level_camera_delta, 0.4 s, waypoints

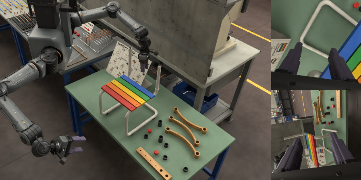R -237 1156 889, 77 43 47, -30 90 -33, 56. L 107 1241 1653, 4 98 -17, -42 -14 -90, 55. Base. Camera 1593, 2 66 75, 100 -3 0

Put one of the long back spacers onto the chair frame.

R500500500500500500500 L500500500500500500500 B577458639
